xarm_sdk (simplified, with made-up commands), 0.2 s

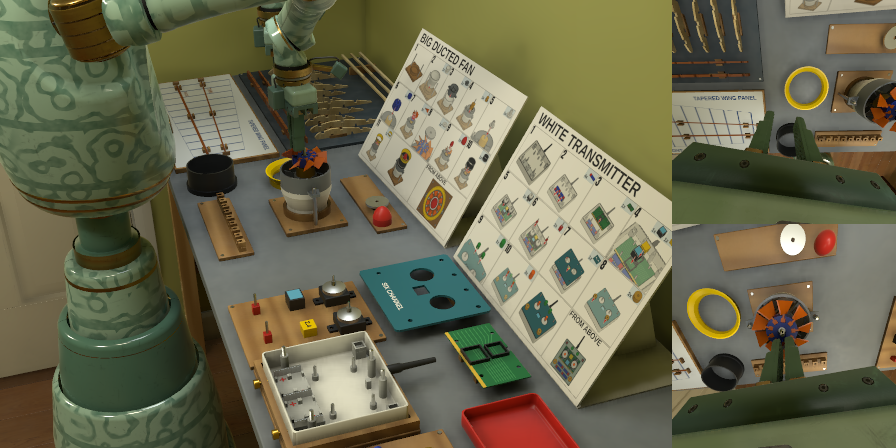R 367 -66 154, 0 -1 -100, 11 -99 1, 5. L 392 150 195, 0 -1 -100, -24 -97 1, 28. Base. Camera 1 -1579 859, 24 84 -49, 95 -29 -3
right.set_servo_cartesian([367.2, -65.7, 154.1, 179.5, 0.2, 6.2])
right.set_gripper_position(41)
left.set_servo_cartesian([392.0, 150.4, 195.4, 179.7, -0.3, -13.7])
left.set_gripper_position(220)
base.move(0.0, 0.0, 0.0)

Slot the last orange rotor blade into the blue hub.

right.set_servo_cartesian([366.9, -64.9, 150.7, 179.5, 0.2, 6.3])
right.set_gripper_position(46)
left.set_servo_cartesian([391.9, 150.3, 195.4, 179.6, -0.3, -13.7])
base.move(0.0, 0.1, 0.0)
